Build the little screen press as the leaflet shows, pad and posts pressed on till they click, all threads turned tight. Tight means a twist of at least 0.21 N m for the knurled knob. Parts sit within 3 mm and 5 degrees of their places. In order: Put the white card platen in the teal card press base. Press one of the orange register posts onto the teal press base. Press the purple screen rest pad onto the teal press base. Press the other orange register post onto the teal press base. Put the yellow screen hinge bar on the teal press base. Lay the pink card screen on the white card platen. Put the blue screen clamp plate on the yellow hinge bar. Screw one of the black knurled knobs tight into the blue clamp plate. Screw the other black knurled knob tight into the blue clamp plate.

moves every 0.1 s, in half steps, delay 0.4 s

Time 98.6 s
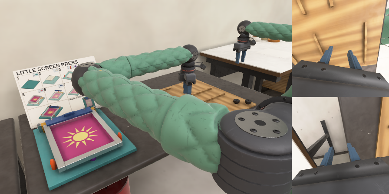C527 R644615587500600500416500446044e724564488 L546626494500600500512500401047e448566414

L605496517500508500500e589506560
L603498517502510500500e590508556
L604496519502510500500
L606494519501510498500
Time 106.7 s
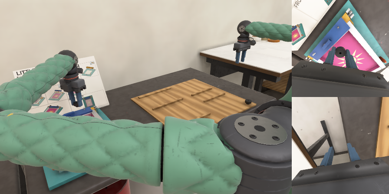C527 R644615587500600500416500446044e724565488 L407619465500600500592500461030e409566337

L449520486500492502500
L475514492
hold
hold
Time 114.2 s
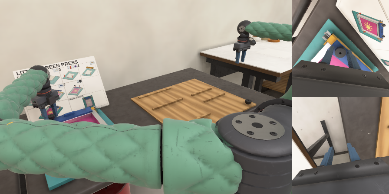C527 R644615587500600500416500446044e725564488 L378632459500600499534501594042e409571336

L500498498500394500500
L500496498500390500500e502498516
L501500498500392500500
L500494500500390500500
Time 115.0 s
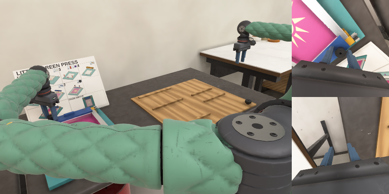C527 R644615587500600500416500446044e725564488 L378632459501600500405500530042e409570335

L500498498500392500500
L500496498502392500500e501502520
Re484506510 L501498498502392500500
L501496498500390500500e502502518
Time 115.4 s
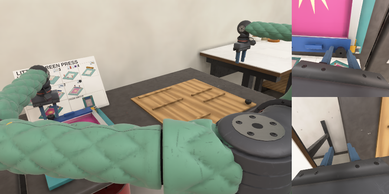C527 R644615587500600500416500446044e724564488 L378632459500600500413500451042e409570335

L500498498500392500500
L500494498500390500500
L501500496500392500500e501504520
L500496498500392500500
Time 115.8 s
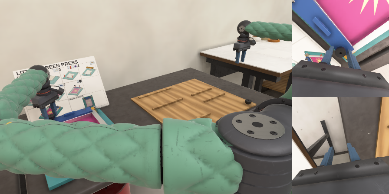C527 R644615587500600500416500446044e725564488 L378632459500600501475501403042e409570335

L500494498500400500500
L501498498502438500500
L501500498502476500500
L500498498500496500500
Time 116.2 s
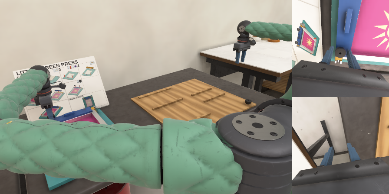C527 R644615587500600500416500446044e725564488 L378632459499600500553500415042e409570335

hold
L501496498500500500460
L501496498500500500460
L500498498500500500460
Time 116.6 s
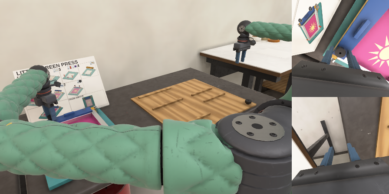C527 R644615587500600500416500446044e724564488 L378632459500600500581500442042e409571335

L500498498500500500490
L500498498500508502490e502496516
L500498498502546501490e501496514
L500498498502586500500
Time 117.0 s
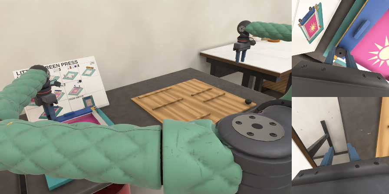C527 R644615587500600500416500446044e724564488 L378632459500600500581500442031e409571336

L500498498500604500500
L500498498500608500500e502508518
L500498498502608500500
L500498498502608500500e502504516
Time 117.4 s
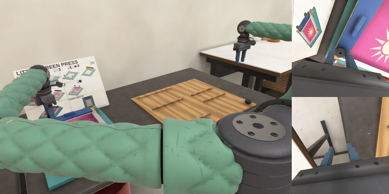C527 R644615587500600500416500446044e724564488 L378632459500600500566500425030e409569336

Re484506510 L500498498500606500500
L500498498502608501500e501504514
L500498500502610500500
L500498498500610500500e502500518
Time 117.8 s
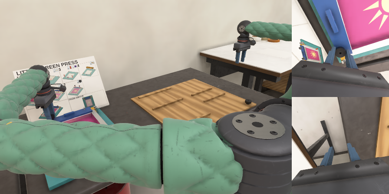C527 R644615587500600500416500446044e724564488 L378632459500600500491500400030e409570335

L501498498502610500500
L501498498502608500500
L501498498500606500500e502506518
L501498498500608500500
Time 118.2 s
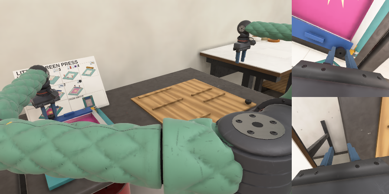C527 R644615587500600500416500446044e724563488 L378632459500600500421500438030e409570335

L502498500500608500500e503504520
Re484508510 L501498498500608500500
L501498498500608500500e502502518
L501498498500608500500
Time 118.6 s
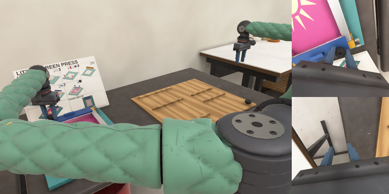C527 R644615587500600500416500446044e725563488 L378632459500600500401500514030e409571335

L501498498500608500500
L501498498500608500500e502502518
L501498498500608500500
L501498498500610500500
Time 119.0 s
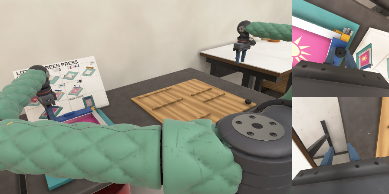C527 R644615587500600500416500446044e725564488 L377632459500600500442500582030e409571336

L501498498500608500500e502504518
L501498498500606500500
L501498498500610500500
L501498498500602500500e502504518
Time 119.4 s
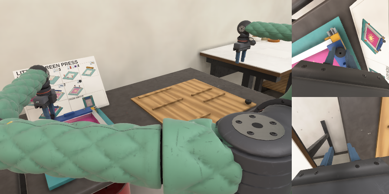C527 R644615587500600500416500446044e725564488 L377632459500600500520500598030e409570336

Re484508510 L501498498500562500500
hold
L501496498500504500500
hold
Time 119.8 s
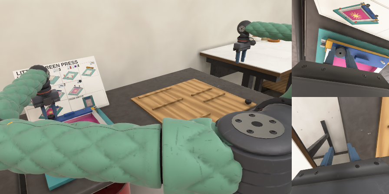C527 R644615587500600500416500446044e725563488 L377632459500600499584500554030e409571336

hold
L501498498500498500511
hold
L501498498500500500500
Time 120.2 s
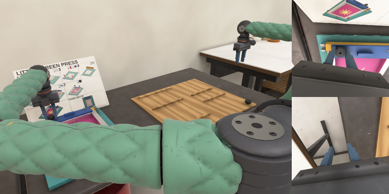C527 R644615587500600500416500446044e725564488 L378632459500600499593500537030e409571336

hold
L499496496500492500500
L500496498500454500500e502496518
L500496498500414500500
L501496498500396500500
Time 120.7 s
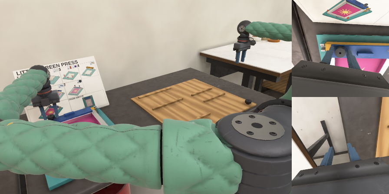C527 R644615587500600500416500446044e725564488 L378632459500600499593500537041e409571336

L501500498500394500500e502506518
L500498498500390500500
L500496498500392500500
L501498498500394500500e502502516
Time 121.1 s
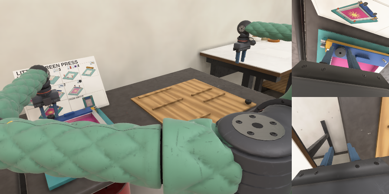C527 R644615587500600500416500446044e725564488 L378632459500600499575500566041e409570336

L502498500500392500500
L500496498500392500500
L500498498500394500500e502506518
L500498498500390500500
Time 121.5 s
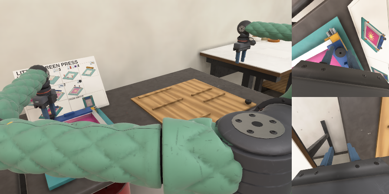C527 R644615587500600500416500446044e725564488 L378632459501600499505501600041e409571336

L501496498500392500500e502498516
L501498498500392500500
L500496498500392500500
L500498498500390500500e502506518
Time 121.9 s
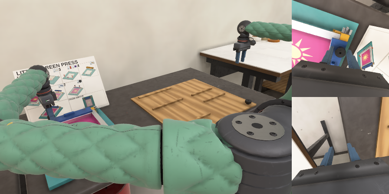C527 R644615587500600500416500446044e725564488 L378632459501600500432501573041e409571336

L501498498502392500500
L501496498502394500500e501500518
L500498498500392500500
L500496500500392500500
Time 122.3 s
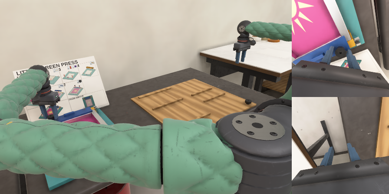C527 R644615587500600500416500446044e725564488 L378632459500600500400500500041e409571336

L501498498500394500500e502506518
L500498498500394500500
L500496498502392500500e501500520
L501498498502390500500
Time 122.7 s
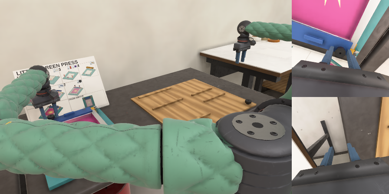C527 R644615587500600500416500446044e725564488 L378632459500600501431500427041e409570335

L500496498500394500500
L500498498500392498500e502502524
L500498498500400500500
L501496498500436500500
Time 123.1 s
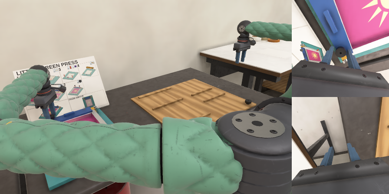C527 R644615587500600500416500446044e725564488 L378632459499600501505501400041e409570335

hold
L500498498500496500500
hold
hold
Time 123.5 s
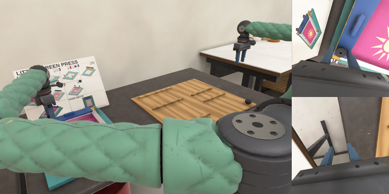C527 R644615587500600500416500446044e725564488 L377632459499600500575500433041e409570336

L501496496500502500460
L501496496500502500460
L501498498502500500464
hold
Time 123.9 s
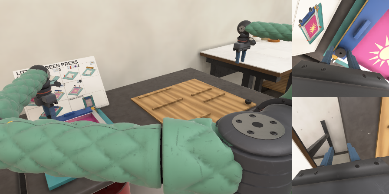C527 R644615587500600500416500446044e725564488 L377632459500600500581500441041e409570336

L500498498500508500500
L500498498500544500500
L500498498500584500500e502504518
L500498498500604502500
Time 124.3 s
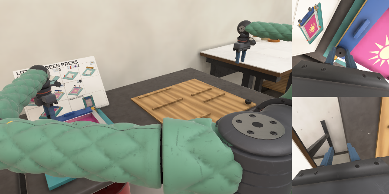C527 R644615587500600500416500446044e725564488 L378632459500600500580500440029e409570336

Re484504510 L501498498500608502500e502502516
L501498498500608500500
L501498498500610500500
L502498500502608500500e502502516
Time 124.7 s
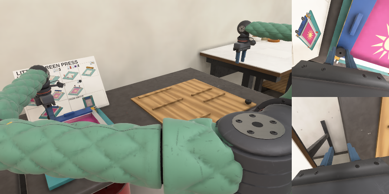C527 R644615587500600500416500446044e725564488 L378632459500600500557500418029e409570336

L501498498502610500500
L501498498502608500500
L501498498502608500500e501506520
L501498498502606500500
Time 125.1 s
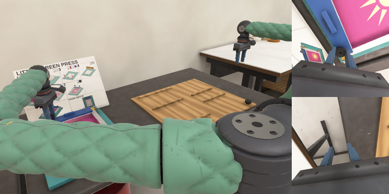C527 R644615587500600500416500446044e725564488 L378632459500600500481500402029e409571335

L501498498502606500500
Re484506510 L501498498502606500500e502504518
L501498498502606500500
L501498498502610500500
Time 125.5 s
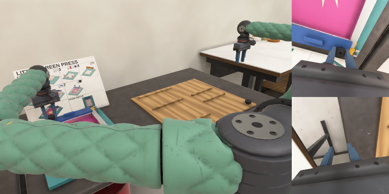C527 R644615587500600500416500446044e725564488 L378632459500600500415500448029e409570335

L501498498500608500500e502506518
L501498498500606500500
L501498498500606500500
L501498498500608500500e502502518
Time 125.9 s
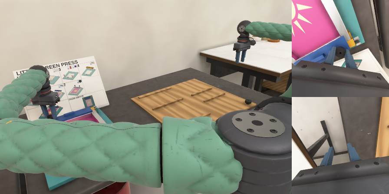C527 R644615587500600500416500446044e725564488 L378632459500600500403500524029e409570335

L501498498500610500500
L501498498500606500500
L501498498500610500500e502504518
L501498498500608500500
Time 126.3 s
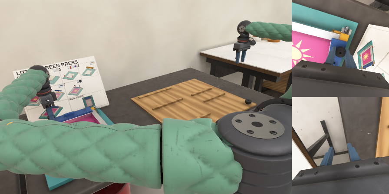C527 R644615587500600500416500446044e725565488 L378632459501600500450500587029e409571336

L501498498500608500500
L501498498500606500500e502506518
L501498498500600500500
L501498498500564500500
